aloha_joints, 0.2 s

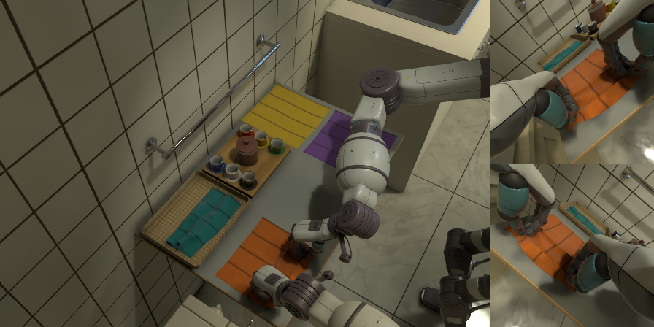R joints 99 -3 -98 93 -145 93 -78, 605 306 20, 1 0 -100, 100 -4 1, 0, tips 23 51 151, 30 70 154, 6 69 154. L joints 35 68 -17 104 71 -51 -6, 657 469 19, 0 0 -100, -91 41 0, 0, tips 22 -52 150, 30 -66 152, 6 -71 153. Torso joints 444. Base. Camera 507 987 1278, 24 -58 -78, -94 -35 -2
[0.619, 1.190, -0.295, 1.817, 1.244, -0.896, -0.111, 0.00, 0.022, -0.052, 0.150, 0.030, -0.066, 0.152, 0.006, -0.071, 0.153, 1.720, -0.058, -1.708, 1.631, -2.536, 1.615, -1.364, 0.00, 0.023, 0.051, 0.151, 0.030, 0.070, 0.154, 0.006, 0.069, 0.154, 0.444, 0.000, 0.000, 0.000]

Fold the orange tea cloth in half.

[0.617, 1.190, -0.295, 1.815, 1.245, -0.894, -0.114, 0.00, 0.022, -0.056, 0.149, 0.030, -0.065, 0.152, 0.006, -0.070, 0.153, 1.718, -0.059, -1.709, 1.627, -2.533, 1.612, -1.368, 0.00, 0.023, 0.057, 0.149, 0.029, 0.062, 0.152, 0.006, 0.067, 0.153, 0.444, 0.000, 0.000, 0.000]
